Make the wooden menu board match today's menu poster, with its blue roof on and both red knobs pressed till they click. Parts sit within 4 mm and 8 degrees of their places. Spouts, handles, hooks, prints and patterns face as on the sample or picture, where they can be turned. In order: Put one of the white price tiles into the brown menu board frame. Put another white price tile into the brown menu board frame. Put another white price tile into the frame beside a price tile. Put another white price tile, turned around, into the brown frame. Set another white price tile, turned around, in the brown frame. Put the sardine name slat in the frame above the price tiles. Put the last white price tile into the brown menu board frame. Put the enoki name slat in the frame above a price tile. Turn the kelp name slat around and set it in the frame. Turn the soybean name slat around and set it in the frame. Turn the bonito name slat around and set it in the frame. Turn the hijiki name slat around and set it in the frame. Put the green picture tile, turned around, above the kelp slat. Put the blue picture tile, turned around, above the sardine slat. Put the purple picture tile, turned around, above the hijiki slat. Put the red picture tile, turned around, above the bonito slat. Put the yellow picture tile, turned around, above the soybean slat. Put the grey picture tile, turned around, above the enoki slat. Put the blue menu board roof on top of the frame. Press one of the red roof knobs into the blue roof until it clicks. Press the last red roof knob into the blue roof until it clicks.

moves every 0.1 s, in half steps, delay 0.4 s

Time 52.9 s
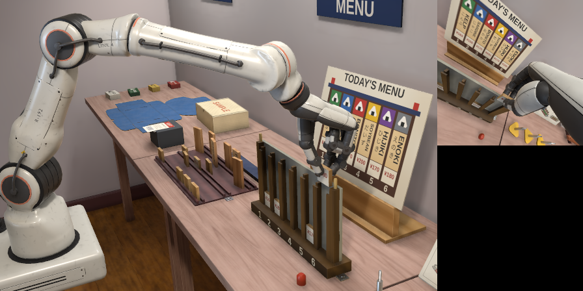C521 R554619519502600501593498538005t521554676i534580678m509581678r485561580l469560572e423539520

R497514501
R497512501t502512496m499492496r500501499
R497506501
hold
hold
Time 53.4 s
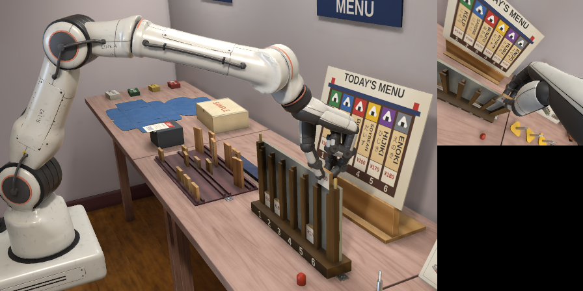C521 R555622520500600500593500537005t521554676i534580678m509581678r485561580l469560572e425539520

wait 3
R496500503
hold
hold
Rm500493497
Rt501506499i499497499m500497499
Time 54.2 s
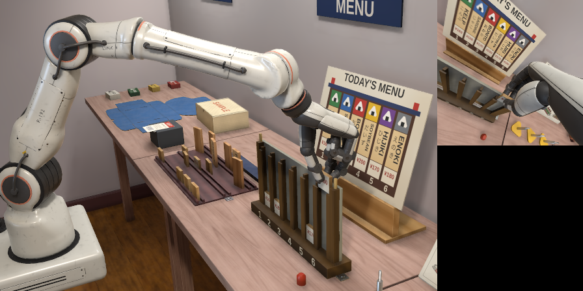C521 R555624520500600500593500537005t521554676i534580678m508580677r486561579l469560572e425539520

Rt500499500i500501500m499500500
Rm500501500
Rt500499500i500502500m500502500
Rt500499499i500503500m500502499
Rt500497499i500504500m500503499
R498500499t500492500i500510500m500508500r500499502l500499502
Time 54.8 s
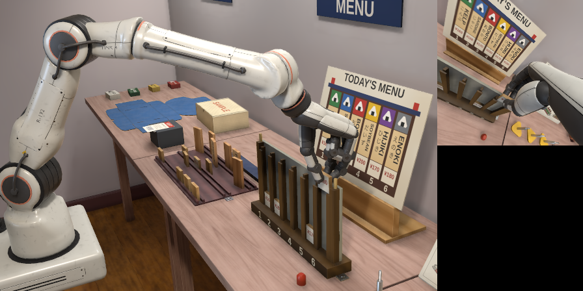C521 R554624520501600500593500537008t521552677i533580678m508581678r486561579l469560572e425539520

Rr500497509l501497508
Rm501506502r500498506l501498505
Rm501502501r500496506l501498507
R497494501t501499500r500497505l501499506
R497482501
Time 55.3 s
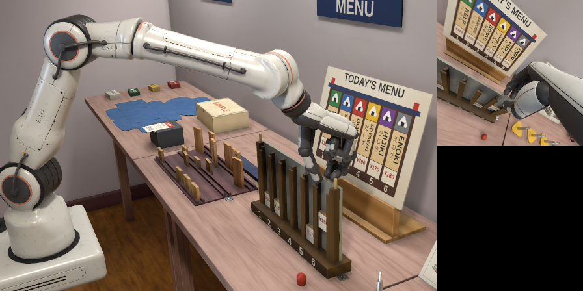C521 R554624520500600500593500537017t521548676i533586678m508586676r486561580l469559572e425539520

R497468501r500500503
R498462499r500501502l500500501
R497466501r500501502
R497480501r500501502
hold
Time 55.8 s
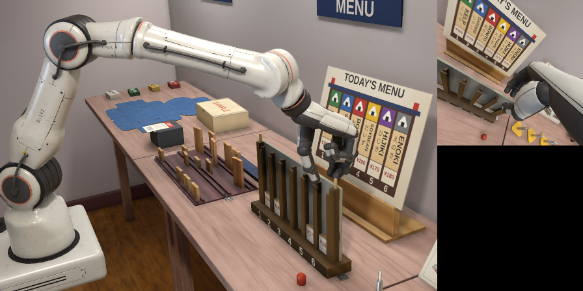C521 R554623520500600500593500537027t521543676i533591678m509591678r486555591l470556583e425539520

R498498499
hold
hold
B502507500
B504520500
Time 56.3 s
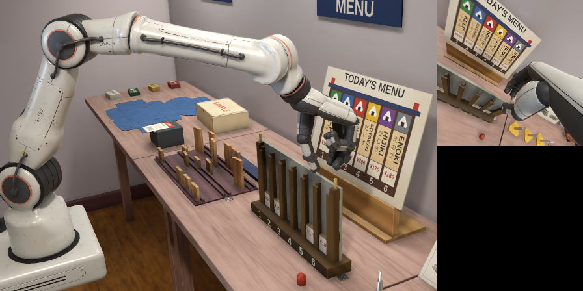C521 R554616520500600500593500537027t522543676i533591678m509591678r486557594l469556584e424539520

B507534500
B509546500
B511554500
B512558499
B512558499
B511555500
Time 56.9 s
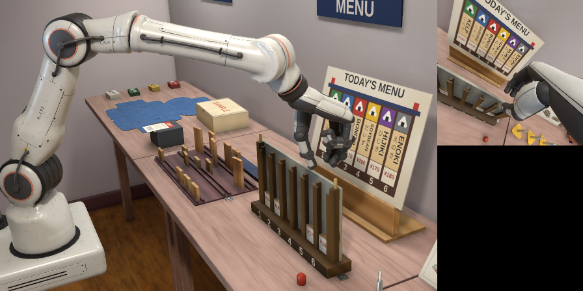C521 R553617528500600500593500537027t522543676i533591678m509591678r486557594l469556584e422539528

B510547500
B508537500
B505524500
B502511500
hold
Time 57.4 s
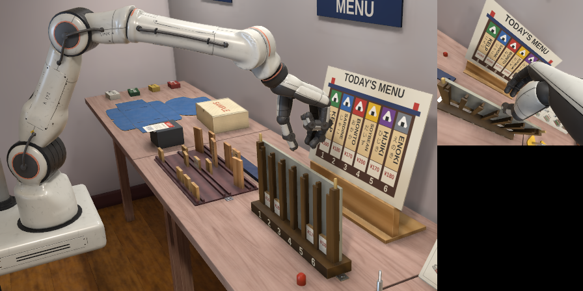C521 R546617558500600500593500537027t522543676i533591678m509591678r486557594l469556584e416539558

hold
hold
hold
hold
hold
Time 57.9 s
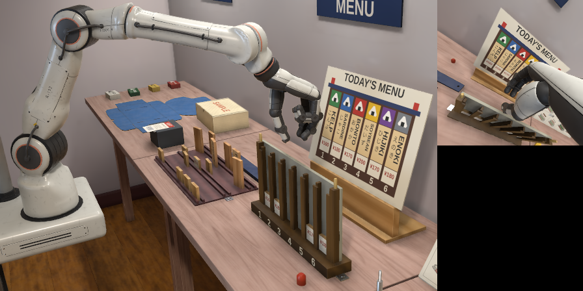C521 R544616569501600499593500536027t522543676i533591678m509591678r486557594l469556584e413539570

hold
R488494514500508500500
R479490529500516500500
R469484547500526500500
R463482557499532502500
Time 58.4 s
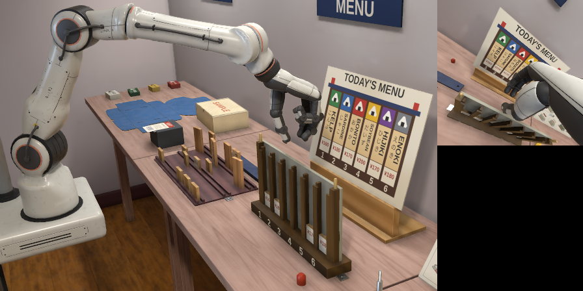C521 R544617569500600500593500537027t522543676i533591678m509591678r486557594l469556584e413539569

R459482564499536502500
R457484565499536502500
R457486565499536502500
R458486566498538503500
R459488564498538503500
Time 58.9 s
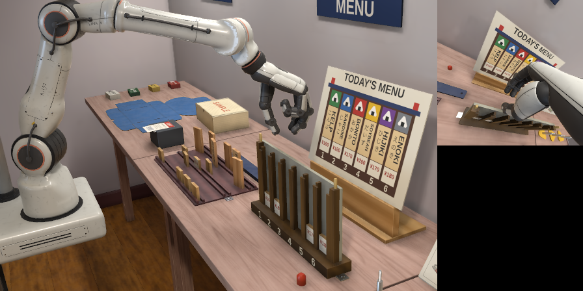C521 R538614580500600500599500516027t522543676i533591678m509591678r486557594l469556584e405535574

R460490563499536502500
R459494562499536502500
R460494560498536503500
R461498561500538504500
R461500561500538504500
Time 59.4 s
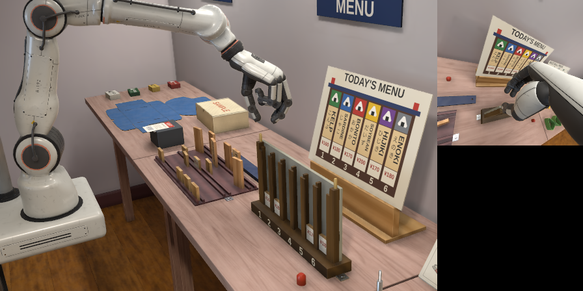C521 R527610598499600501598501480027t522543676i533591678m509591678r486557594l469556584e393531580

R461502561500536504500
R461502561500536504500
R460506560500536504500
R460508560501538503500
R462508559501538503500
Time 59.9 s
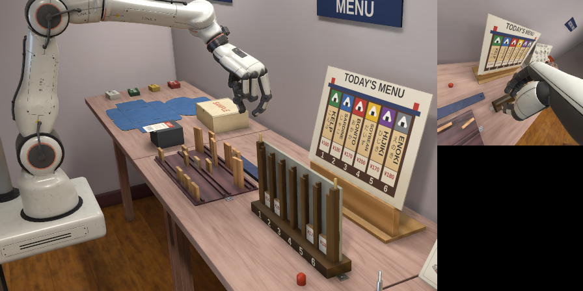C521 R516609615499600501585501447027t522543676i533591678m509591678r486557594l469556584e392531585

R461510561502536505500
R461514561502536505500
R461516558500538504500
R461518558500538504500
R462518556503536504500
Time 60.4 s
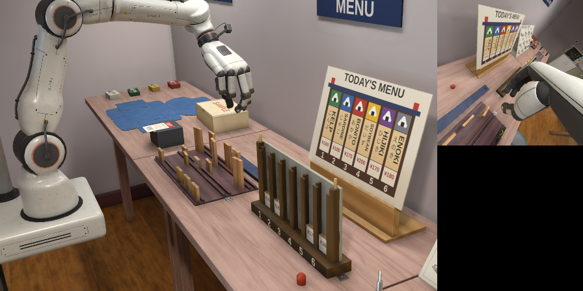C521 R506611631500600502561502421027t522543676i533591678m509591678r486557594l469556584e396533593

R461520558503538504500
R462522556503538504500
R463526557503538504500
R463526557503536504500
R462528556503536504500
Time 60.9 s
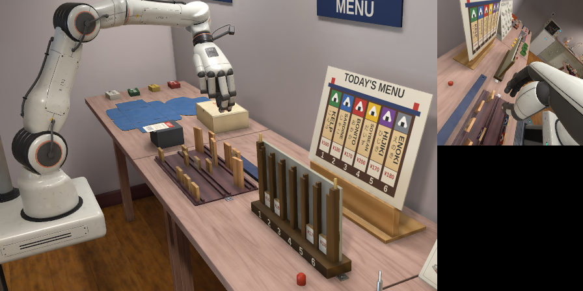C521 R496615647500600503531503405027t522543676i533591678m509591678r486557594l469556584e404539605

R463530555503538504500
R463532555503538502500
R462534556503538502500
R463534555503538502500
R464536556503536504500
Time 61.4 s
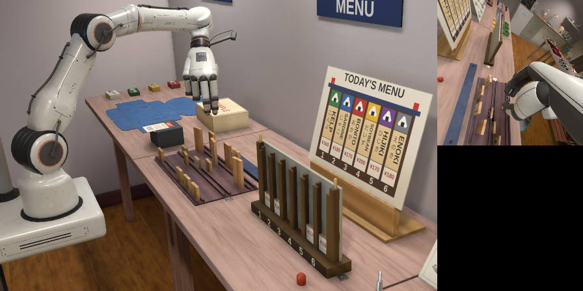C521 R487622663501600504496504400027t522543676i533591678m509591678r486557594l469556584e411548617

R464540556503536504500
R465540554503538502500
R464540553504538500500
R464542556506538501500
R465544554505536503500
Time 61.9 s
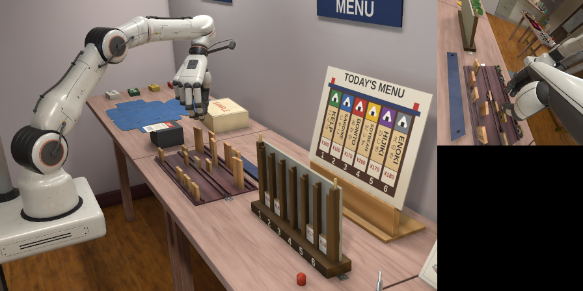C521 R477631679503600504461505408027t522543676i533591678m509591678r486557594l469556584e416560628

R465546554503536502500
R464546556504538500500
R465544554504538500500
R468542553506536501500
R469540551506534501500
